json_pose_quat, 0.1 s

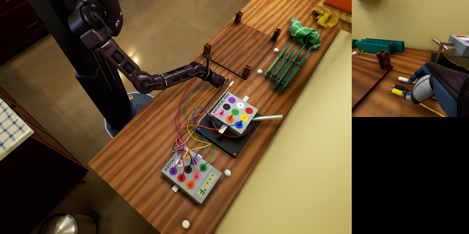R 629 -49 47, 34 54 -77, 85 -53 0, 9, tips 13 24 104, 13 54 105, 5 36 62, -8 34 56, -17 33 50. Base. Camera 476 -764 942, -7 46 -89, 99 12 -2
{"arm": {"position": [0.629, -0.049, 0.047], "rotation": [0.165, -0.822, -0.456, -0.299], "gripper": 0.009, "thumb": [0.013, 0.024, 0.104], "index": [0.013, 0.054, 0.105], "middle": [0.005, 0.036, 0.062], "ring": [-0.008, 0.034, 0.056], "little": [-0.017, 0.033, 0.050]}, "base": [0.000, 0.000, 0.000]}

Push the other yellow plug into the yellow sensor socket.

{"arm": {"position": [0.631, -0.043, 0.042], "rotation": [0.164, -0.824, -0.453, -0.300], "index": [0.013, 0.055, 0.105]}}
